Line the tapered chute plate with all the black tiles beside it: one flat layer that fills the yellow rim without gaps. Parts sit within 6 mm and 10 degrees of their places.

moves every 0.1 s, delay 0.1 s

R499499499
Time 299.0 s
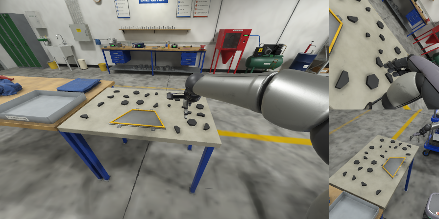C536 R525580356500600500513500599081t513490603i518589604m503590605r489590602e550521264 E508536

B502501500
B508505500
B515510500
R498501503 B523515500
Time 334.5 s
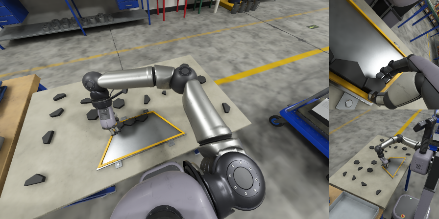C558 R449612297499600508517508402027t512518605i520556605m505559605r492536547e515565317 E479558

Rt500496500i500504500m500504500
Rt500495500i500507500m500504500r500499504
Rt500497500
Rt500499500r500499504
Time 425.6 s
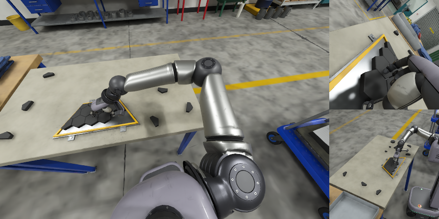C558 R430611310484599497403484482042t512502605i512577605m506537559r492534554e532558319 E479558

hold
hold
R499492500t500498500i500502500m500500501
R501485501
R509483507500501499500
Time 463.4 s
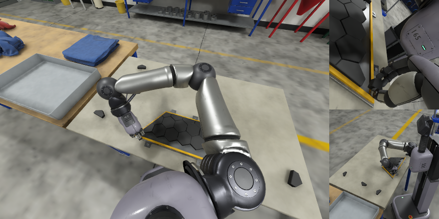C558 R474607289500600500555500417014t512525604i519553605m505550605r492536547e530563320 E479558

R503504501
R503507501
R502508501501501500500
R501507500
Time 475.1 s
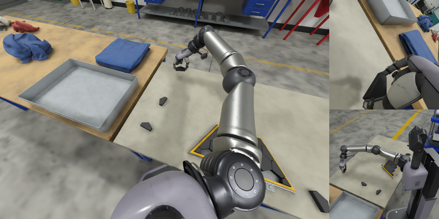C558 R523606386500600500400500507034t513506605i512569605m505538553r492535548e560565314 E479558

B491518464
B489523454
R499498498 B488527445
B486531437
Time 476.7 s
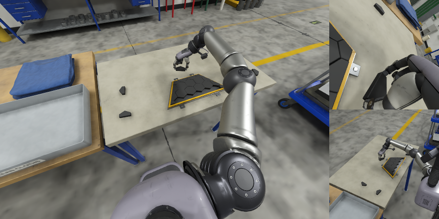C558 R523605386500600500400500507035t513506605i512569605m505538553r492536547e561565314 E479558

B492517465
B494512475
B496506486
hold
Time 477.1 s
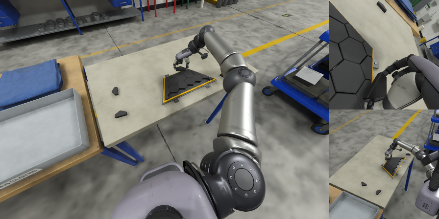C558 R523605386500600500400500507035t513506605i512569605m505538553r492536547e560565315 E479558

hold
hold
hold
hold
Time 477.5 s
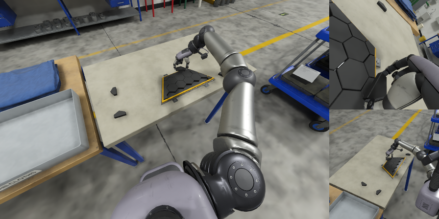C558 R523605386500600500400500507035t513506605i512569605m505538553r492536547e560565315 E479558

hold
hold
R496497486500495500500
R491495471500489500500
R485493448500480500500
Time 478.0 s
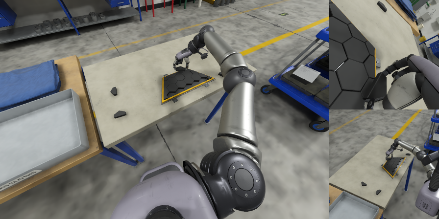C558 R522605385500600500400500505035t512506605i512569605m505538553r492536547e563564314 E479558

R479494429500473500500
R475499415500468500500
R474505411499466500500
R477509419499469500500
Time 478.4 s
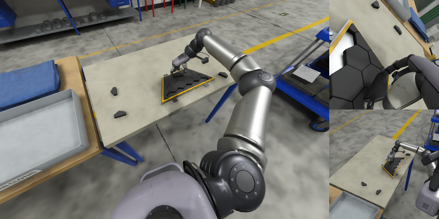C558 R516604364500600500403500477035t512506605i512569605m505538553r492536547e575564307 E479558

R481511434499475500500e517508488
R488508457499484501500
R493505476499491501500
hold
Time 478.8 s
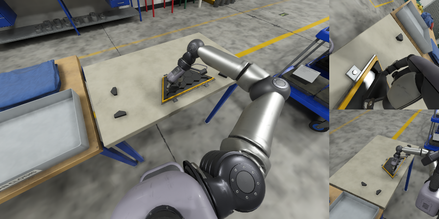C558 R510607345500600500412500453035t512506605i512569605m505538553r492536547e579565304 E479558

hold
hold
hold
R499504499
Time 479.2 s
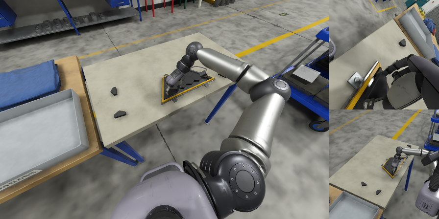C558 R510607343500600499413499451035t512506605i512569605m505538553r492536547e579566304 E479558

R498509499500500499500
R496509500
R495506501t500510500i501490500
Rt500503500i500497500
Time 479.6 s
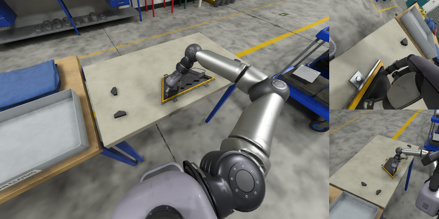C558 R509610343500600499413500451035t512506605i512569605m505538553r492536547e579566304 E479558

R497500500t500499500i500501500
Rt500498500i500502500
Rt500497500i500503500
Rt500496500i500504500
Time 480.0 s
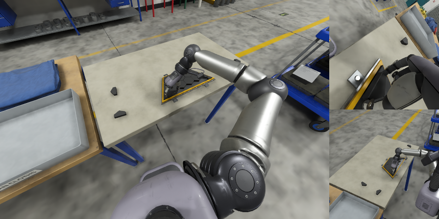C558 R509610343500600499413500451038t512504605i512571605m505538553r492536547e578566305 E479558

Rt500497500i500506500m500499504r500499504
Rt500499500i500504500m500499506r500498505
Rt500501500m500499506r500499506
Rm500500505r500499505
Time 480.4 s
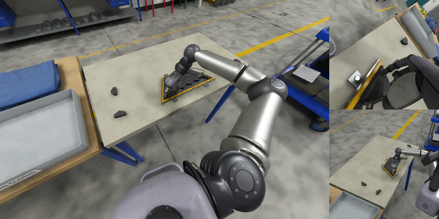C558 R509610343500600499413500451042t512501605i512576605m505536558r492534552e578566305 E479558

hold
Rm500500502
hold
Rm500500501
hold
R499498499
R499489499
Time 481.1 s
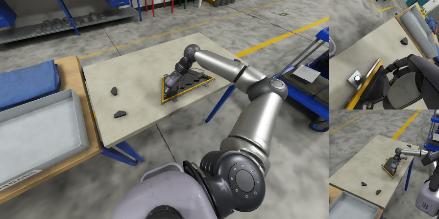C558 R509610343500600499413500451042t512502605i512576605m505536562r492533555e578566305 E479558

R502479499501500498500
R518476501507500488500
R532481501513500479500
R531495501512500480500
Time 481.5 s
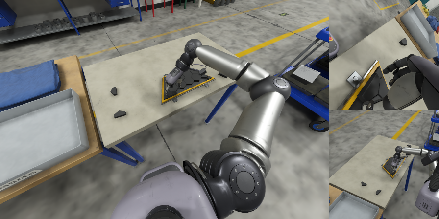C558 R513604344510599505413511451042t512502605i512576605m505536562r492533555e579563304 E479558

R520506500508500487500
R509510500
R502507500
hold
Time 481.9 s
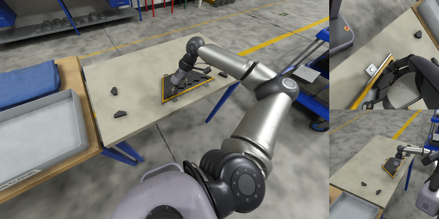C558 R519606344521597512415524453042t512502605i512576605m505536562r492533555e581562302 E479558

R499500499500500499500
hold
hold
hold
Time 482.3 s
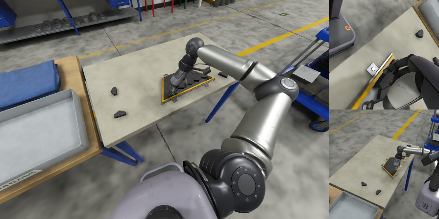C558 R519606344521597512415524453042t512502605i512576605m505536562r492533555e581562302 E479558

R500502500
R500504500
R500506499
R499506500
R497504502
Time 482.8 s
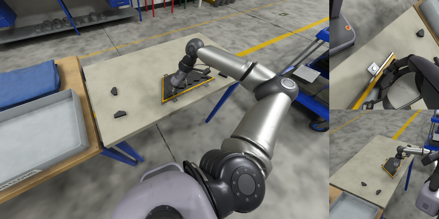C558 R519608345521597512415524453042t512502605i512576605m505536562r492533555e581563302 E479558

R496502504
hold
hold
hold
